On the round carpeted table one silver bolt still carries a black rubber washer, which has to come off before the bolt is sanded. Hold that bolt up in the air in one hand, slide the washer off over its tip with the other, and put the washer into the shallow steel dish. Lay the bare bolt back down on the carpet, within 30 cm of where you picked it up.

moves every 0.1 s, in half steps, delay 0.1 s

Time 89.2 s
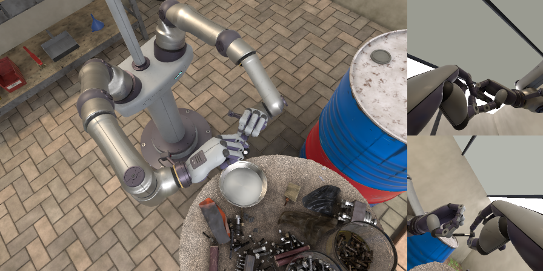C562 R510655317580555523547418534000t516535636i524568637m505532578r489527571 L506655326457482412481598490000t515455611i523446612m506469579r489473571

R492512506513492501500 L488498516506504500500t501511502i502484502m500495519r500497517
R490514508516490501500 L485502519506506500500t500511502i501486502
R490516508518488501500 L484506521508508500500t501508501m500496510r500497510
R491516510521488500500 L483508522508508500500t501503500i500498500
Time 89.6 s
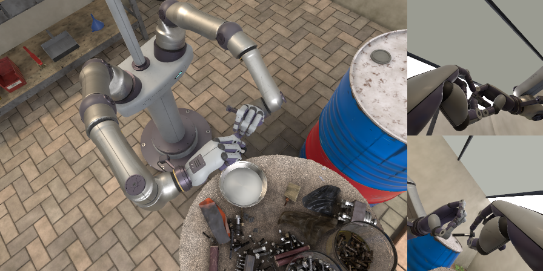C562 R508658320578552536545415527000t516535636i524568637m506532578r489527571 L503656330453487413480598496003t516467613i525430614m505464597r489470587

R489520512524486500500 L481512524510508498500i500501500r500499502
R488520511524484500500 L481516521510508498500t500499500
R488522511524484500500 L481520521508510500500
R489522512524484500500 L481522521508510500500
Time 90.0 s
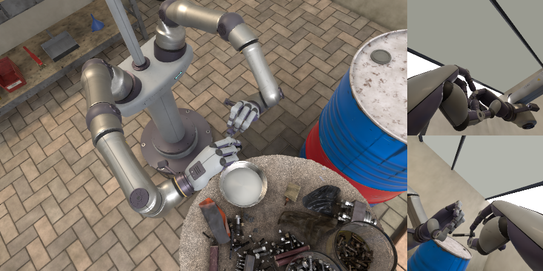C562 R505662323572544553542411516000t516535636i524568637m505532578r489527571 L499661335448493415481598504002t517466613i525432614m506464599r489469588

R489522512524484500500 L483522522510508498500
R488522513524486500500 L484522518510508498500t501499500i500501500
R489522512524486500500 L484524515508508500500
R491520510521486500500 L485524513507506501500
